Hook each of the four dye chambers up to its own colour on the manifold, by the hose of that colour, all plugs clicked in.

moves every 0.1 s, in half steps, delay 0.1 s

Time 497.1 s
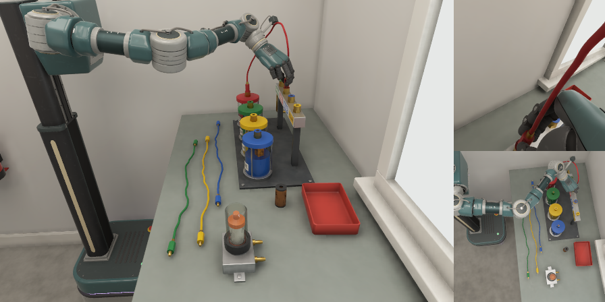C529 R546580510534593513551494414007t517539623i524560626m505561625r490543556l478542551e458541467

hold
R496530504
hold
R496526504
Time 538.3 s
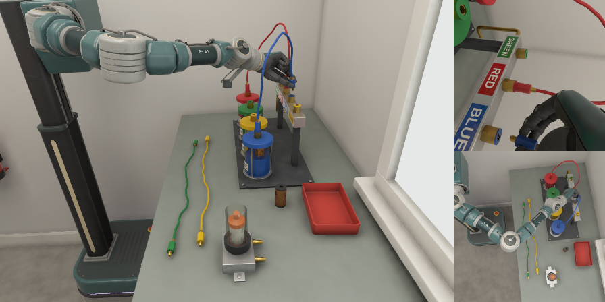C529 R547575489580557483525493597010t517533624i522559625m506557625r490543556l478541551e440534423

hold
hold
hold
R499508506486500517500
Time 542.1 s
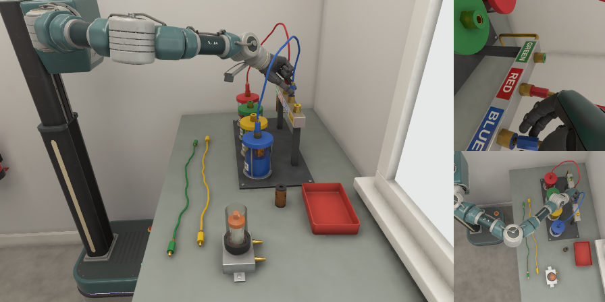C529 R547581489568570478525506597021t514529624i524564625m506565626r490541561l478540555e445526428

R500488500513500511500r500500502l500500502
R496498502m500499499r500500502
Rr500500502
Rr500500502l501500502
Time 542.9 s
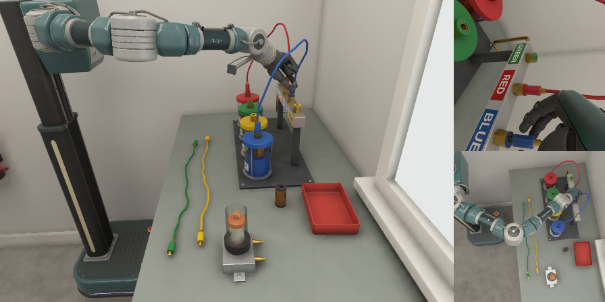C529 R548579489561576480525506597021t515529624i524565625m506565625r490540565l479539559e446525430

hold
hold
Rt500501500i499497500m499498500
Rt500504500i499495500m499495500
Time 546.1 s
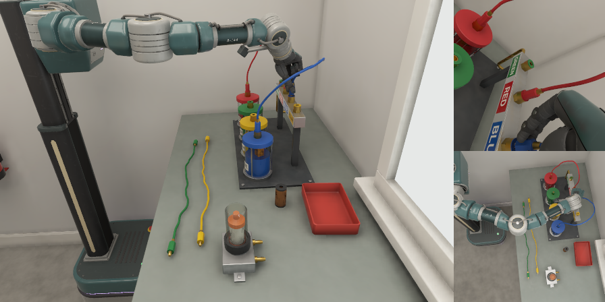C529 R546581489530595491526501597006t506533624i523550624m508557624r490543555l478542551e452528442

R489540495
hold
hold
hold
R494516501
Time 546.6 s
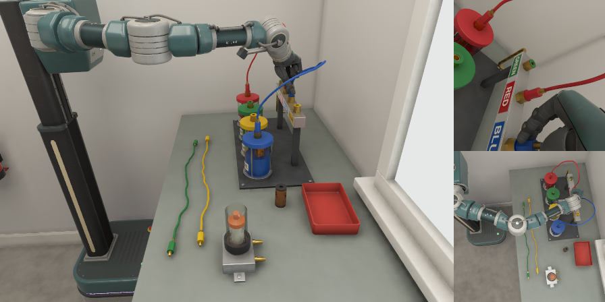C529 R546581489530595492526500597006t504533623i522550624m508557625r490543555l478542551e452529442

R496496502
R496492504t513533487i498490495m497483493
hold
R494498503
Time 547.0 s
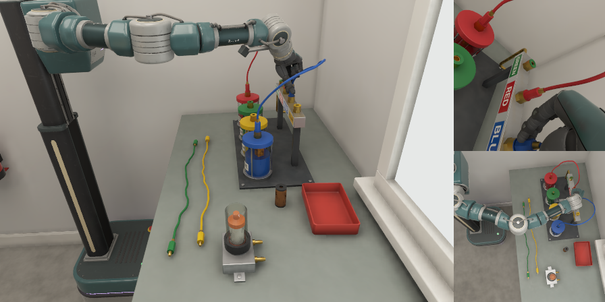C529 R547581489528596491526502597006t506533624i523550624m509558625r490543556l478542551e453529442

R494500503i497489495
R494502503t511525491i499495497m495488494r500499502l500499501
Rt509509498i500507501m497498498r500498506l501498505
Rt509497501i501514502m497507500
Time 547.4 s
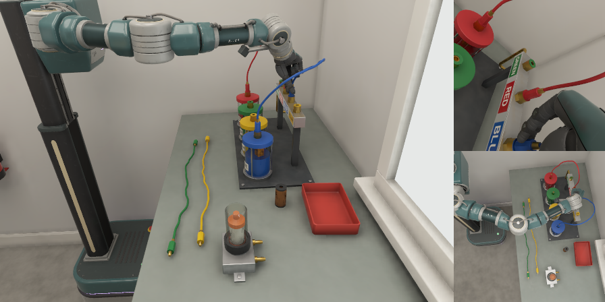C529 R547581489528596491526502597006t506533624i522550624m509558625r490543556l478541551e452529442

Rt510495501i502516502m500508500r500498509l500499504
Rt508494500i501512501m499507500r500499508l500499503
Ri500504500m499503500r500499507l500499504
Rt500499500r499500505l500500502
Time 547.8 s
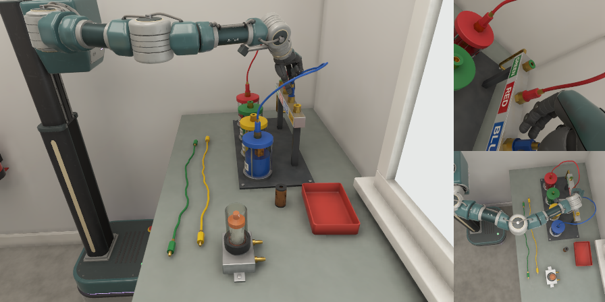C529 R546580489528596491526502597022t516529625i524566626m507566625r490540563l479539556e453528442

R494500501t499498500i500501500m500502500r499500505l500500502
R482464506t498498500i500502500e495474486
R465428509500502500500t499498500
R435426516504514502500
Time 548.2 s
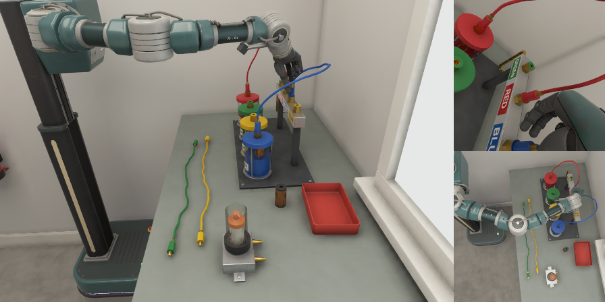C529 R545577489527596490526502597027t516526624i524568625m506568625r490540568l478539559e452526441

R407452519511526505500r501500499
R395476518515532507500r501500498
R393490520517532506500e443474431
R392498523517532508500r500500498e446480441
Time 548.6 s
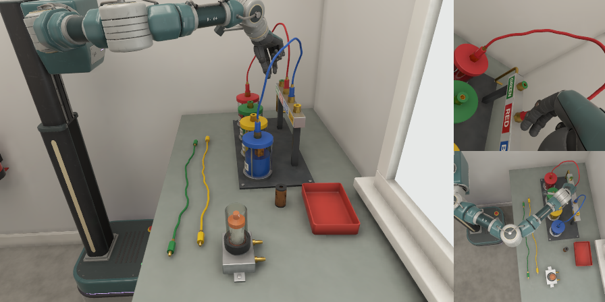C529 R528566492524597493541497591029t515525624i524569625m506569625r490540568l478539560e442518425

R392500523515532509500e447486447
R392502523515532509500e452490456
R392506525515534509500
R398520530515534509500
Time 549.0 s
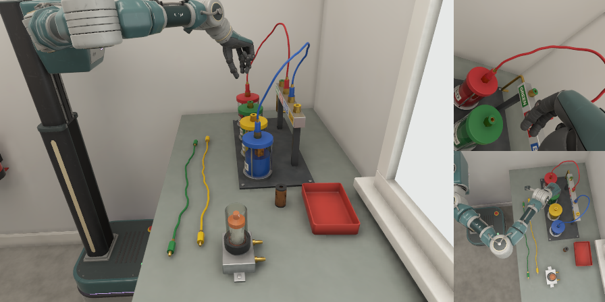C529 R504566496518598499562489578029t515525624i524569625m506569625r490540567l479539560e430514413

R407536535515532507500
R426558541515532507500
R442576546515534507500
R458588544517534506500
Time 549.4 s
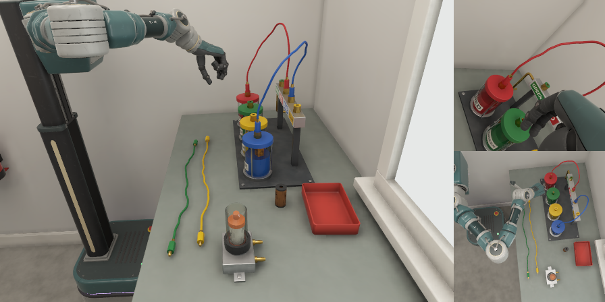C529 R484574503514599506579485559029t515525624i524569625m506569625r490540567l479539560e427519410

R470594539517532506500
R477600532515532507500e523578528
R480602526515532507500e517578532
R486604519515532507500e507582529
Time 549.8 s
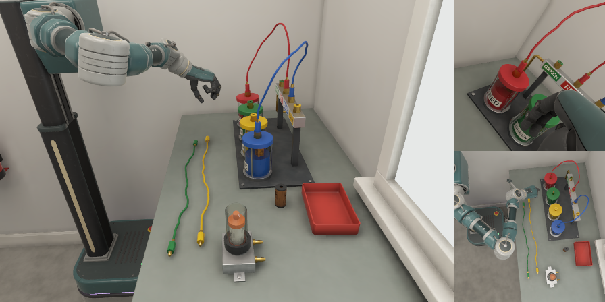C529 R477594512511598514592485536029t515525624i524569625m506569625r490540567l479539560e433535416

R489608515515534507500e499586526
R489608513515534505500e493584529
R489598511515530505500e489574527
R493560507508518503500
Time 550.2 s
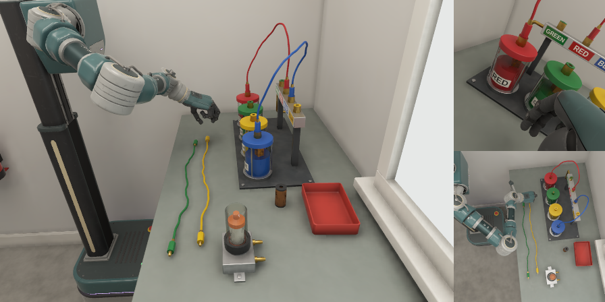C529 R474618516511597522599487510029t515525624i524569625m506569625r490540567l479539560e433553422

R496520502
hold
hold
hold
hold
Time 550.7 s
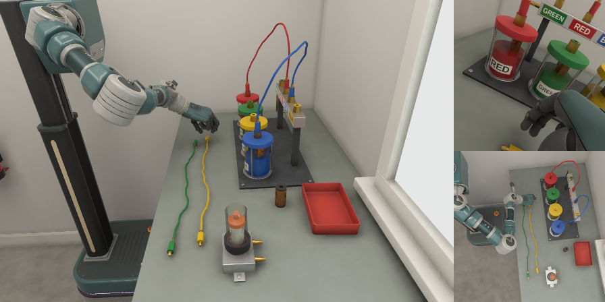C529 R473625516511596525599488502029t515525624i524569625m506569625r490540567l479539560e432559424

R500498502
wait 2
R498500502
hold
R498504502
R494522505498500500500
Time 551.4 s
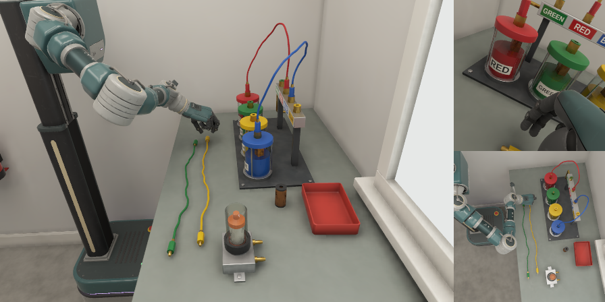C529 R474625516511596525599488502029t515525624i524569625m506569625r490540567l479539560e432559424

R492540505494498501500
R494542505
R498534502
R498518500
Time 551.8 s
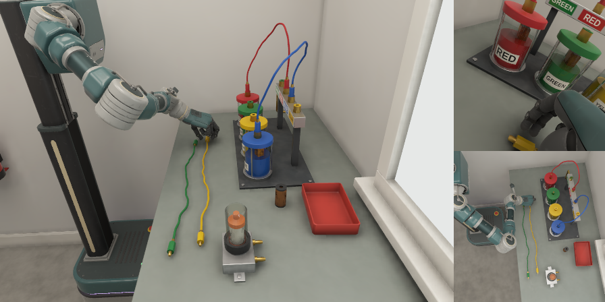C529 R473633517510597523599489503029t515525624i524569625m506569625r490540567l479539560e432562427

hold
R498506502t500504500i500495500m500495500
hold
Ri500495500m500495500
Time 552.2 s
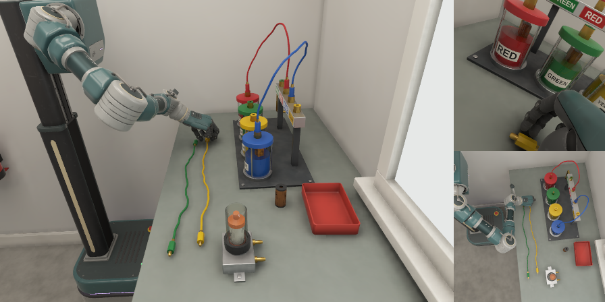C529 R473634517510597523599489503025t515527624i524566626m506566625r490540567l479539560e432563427

Rt500504500i500494500m500495500
Ri500495500m500495500
Rt499503500i500494500m500495500
Rt499504500i500494500m500495500
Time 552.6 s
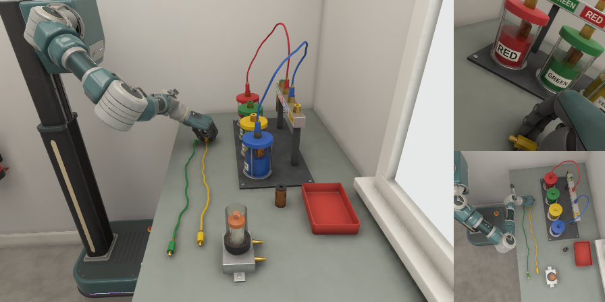C529 R473634517510597523599489503015t516530624i524560626m506560626r490540567l479539560e432563427

Rt499501500i500499500m500499500
Rt500510497i499495498m499496497r500501498l500500499
Rt501520493i498492496m499492495r500500497l501500497
Rt502526490i498488495m499489494r500500497
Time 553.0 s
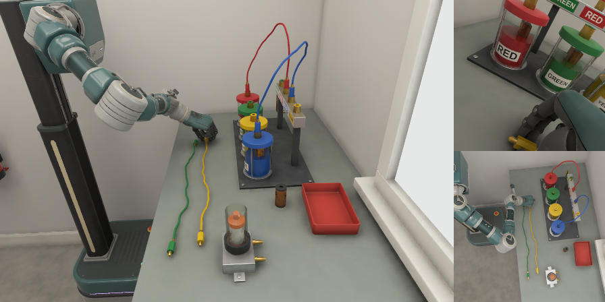C529 R473634517510597523599489503013t516531624i524558626m506559625r490540566l478539559e432563427

Rt502524491r500500497l501501497
Rt502524491i498487495m500488495r500500497l501501497
Rr500500497
Rm499488495r500500497l500500498
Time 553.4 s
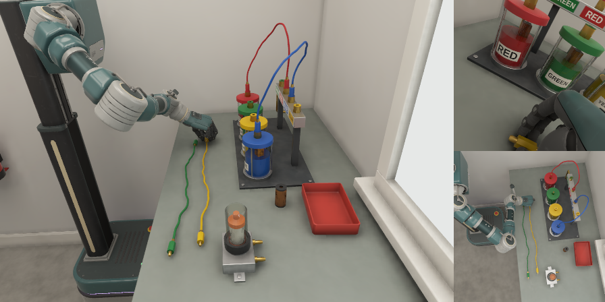C529 R473634517511597523599488503011t516532624i525557625m507558625r490540562l479540555e432564427

hold
Rr500500497l500500498
R496482500491494493500
R494444501476482480500
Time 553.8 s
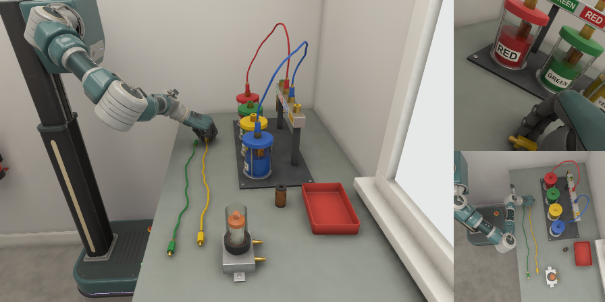C529 R473634517511597522599488504011t516532624i525557625m506558625r491540559l479540553e432564427

R494412501465474471500t502521492i497490496m500490495r499501498l500501499e526456497
R494404497463470469500t502517494i497492497m500492496l500501499e526448497
R497408492463470467500t502520493i497490496m500491495e519448490
R502412482463470467500t502522492i497489496m499490495r500502499l500501499e513442487
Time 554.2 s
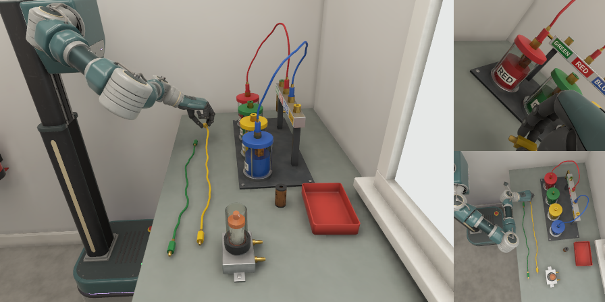C529 R473616515529596503592471528011t516532624i524557625m507558625r490541557l479541552e436556427

R510416475463470467500t502525491i498487495m499489495
R517422468463470469500
R524426461461472470500t502524491i498487495r500501500
R530430457463472467500e474436458
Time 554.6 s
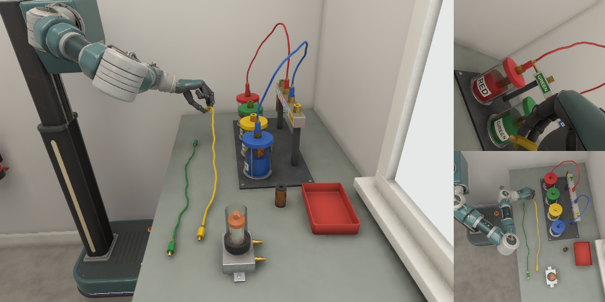C529 R477598508553584487574463557011t516532624i525557625m506558625r490542556l478542551e437543422

R534436457463470467500e463436451
R540440454463470467500t502521492i497489495m499490495e453444450
R548450453463470467500t501517494i498491496m499492496
R558462454463470469500
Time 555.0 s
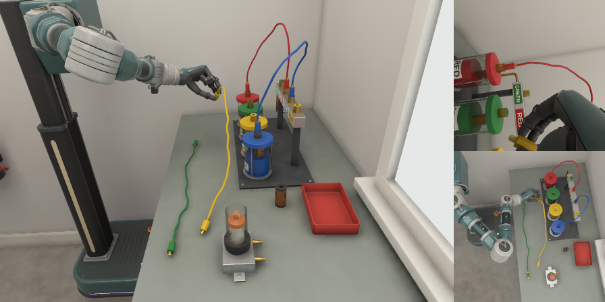C529 R487584498575563480549467581011t516532624i524558625m506558625r490543556l478542551e430530412

R570476457463470469500t501518494i498490497
R579492462463470467500t501517495
R581502466463470467500
R581508466465472467500t501518494e500508502
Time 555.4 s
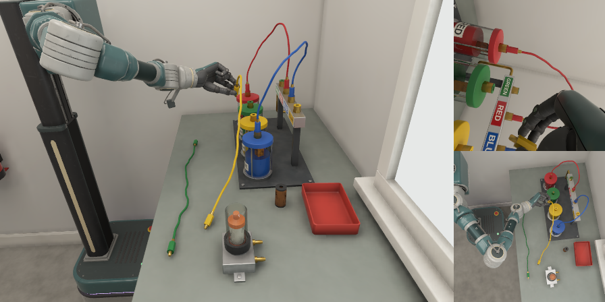C529 R504579488592537486522483596011t516532624i523558626m506558625r490543556l478542551e422526406

R562508474471478475500t501521492i498489495m500491496e502510502
R527506489485488489500t500517494i499490496m500493497e500508500
hold
hold
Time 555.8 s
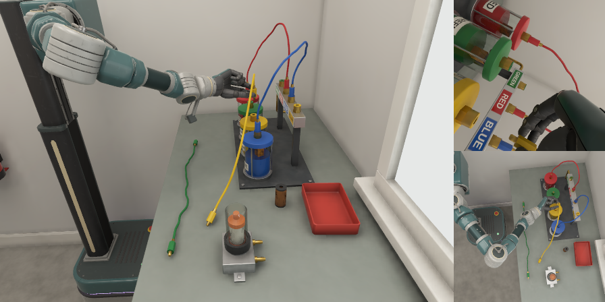C529 R515580484597522493507497600011t516532624i524558625m506558625r490543556l478542551e422528406

hold
hold
hold
hold
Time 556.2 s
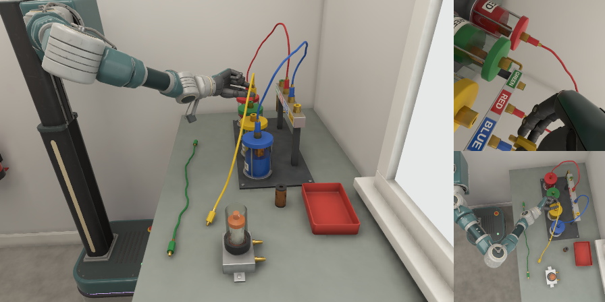C529 R515580484597522493508497600011t516532624i524558625m506558625r490543556l478542551e422527406

hold
hold
hold
R498522502496500500500
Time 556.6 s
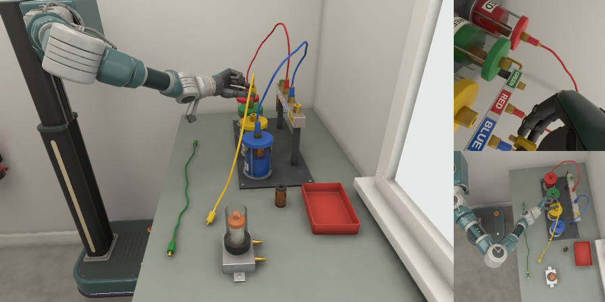C529 R515580484597522493508497600011t516532624i524558625m506558625r490543556l478542551e422528406

R498544502490500501500
R498552504488500501500
R496548504490500503500t499518494
R496534502
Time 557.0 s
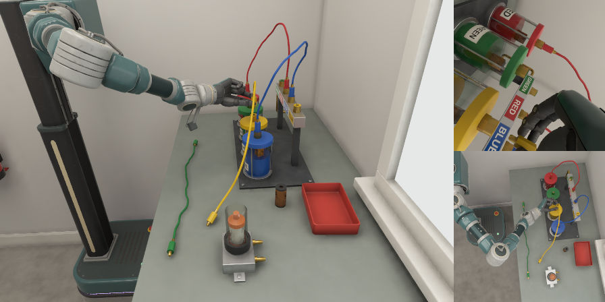C529 R515589484597523492507503600011t516532624i524558625m506558625r490543556l478542551e424530408

R498516500
R498508502
R498508504
R496508502
